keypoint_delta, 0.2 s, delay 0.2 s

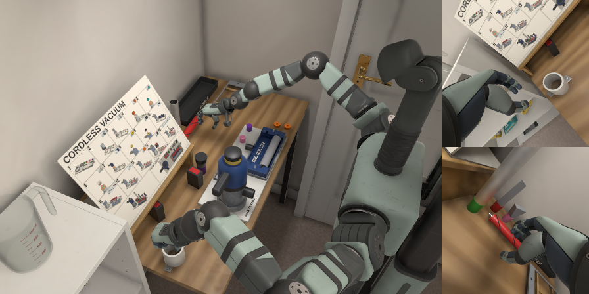R -58 1005 1118, -17 98 8, -90 -19 40, 42, tips 12 12 105, 20 66 105, 5 66 105, -8 34 56. L -139 891 514, 1 100 0, 91 -1 -41, 26, tips 13 -20 105, 20 -58 106, 6 -58 105, -9 -34 55. Base. Camera 1092, 0 71 70, 100 0 0

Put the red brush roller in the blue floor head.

R435529533490502502483493505t500500500i500500500m500500500r500500499 L500500500504500498496500502t500500500i500500500m500500500r500500500 B500500500
